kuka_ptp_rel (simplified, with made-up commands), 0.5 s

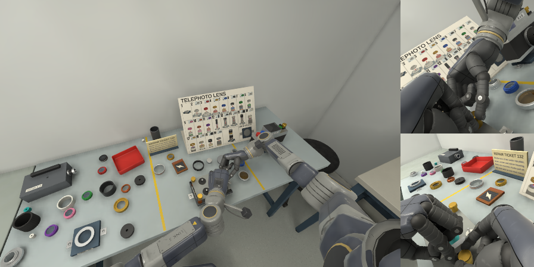R joints 36 54 -76 35 117 -90 -48, 463 -156 73, -67 45 -59, 56 83 0, 6, tips 14 31 124, 16 59 125, 6 44 71, -10 40 63, -21 39 56. L joints -15 13 -50 81 -53 -47 77, 452 -150 72, 50 -24 -83, -81 22 -55, 0, tips 20 -43 80, 19 -38 120, 7 -44 75, -10 -40 66, -22 -39 60. Torso joints 688. Base. Camera 107 -8 703, 70 -8 -71, -11 -99 0

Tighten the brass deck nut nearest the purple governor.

R: PTP_REL {A1 -0.27, A2 0.08, A3 0.07, A4 -0.46, A5 0.10, A6 -0.11, A7 -0.17}
R: GRIP(0.0)
R: SET_thumb({thumb_x -3.2, thumb_y -15.9, thumb_z 9.4})
R: SET_index({index_x -4.0, index_y 14.4, index_z 11.9})
R: SET_middle({middle_x 0.1, middle_y 0.1, middle_z -3.9})
R: SET_ring({ring_x 0.2, ring_y 0.8, ring_z -3.8})
R: SET_little({little_x -0.5, little_y 0.9, little_z -2.8})
L: PTP_REL {A1 0.18, A2 0.03, A3 0.08, A4 -0.10, A5 0.12, A6 0.26, A7 -0.12}
L: SET_index({index_x -1.2, index_y -6.1, index_z 0.6})
